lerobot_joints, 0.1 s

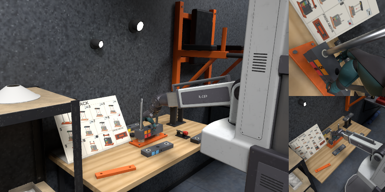R joints -2 75 60 -8 -37 -17, 684 -1 81, 6 -30 -95, 96 29 -3, 78, tips 15 1 122, 24 94 122, 6 94 123, -8 31 78, -18 33 70. Torso joints 700. Base. Camera -400 883 586, 77 -60 -21, -61 -79 2
{"j1.pos": -1.5, "j2.pos": 74.9, "j3.pos": 59.6, "j4.pos": -8.2, "j5.pos": -36.5, "j6.pos": -16.7, "grip.pos": 84, "thumb_x.pos": 15.0, "thumb_y.pos": 0.8, "thumb_z.pos": 122.0, "index_x.pos": 23.8, "index_y.pos": 93.9, "index_z.pos": 121.8, "middle_x.pos": 6.4, "middle_y.pos": 94.3, "middle_z.pos": 123.3, "ring_x.pos": -8.3, "ring_y.pos": 31.4, "ring_z.pos": 77.7, "little_x.pos": -18.3, "little_y.pos": 32.6, "little_z.pos": 69.6, "t1.pos": 699.6, "forward.pos": 0.0, "left.pos": 0.0, "turn_left.pos": 0.0}

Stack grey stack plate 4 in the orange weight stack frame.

{"j1.pos": -1.4, "j2.pos": 76.1, "j3.pos": 57.7, "j4.pos": -7.9, "j5.pos": -37.7, "j6.pos": -17.1, "grip.pos": 84, "thumb_x.pos": 14.8, "thumb_y.pos": 0.6, "thumb_z.pos": 122.0, "index_x.pos": 23.7, "index_y.pos": 93.8, "index_z.pos": 121.8, "middle_x.pos": 6.4, "middle_y.pos": 94.9, "middle_z.pos": 122.6, "ring_x.pos": -8.3, "ring_y.pos": 31.4, "ring_z.pos": 77.7, "little_x.pos": -18.1, "little_y.pos": 32.8, "little_z.pos": 69.8, "t1.pos": 699.6, "forward.pos": 0.0, "left.pos": 0.2, "turn_left.pos": 0.0}
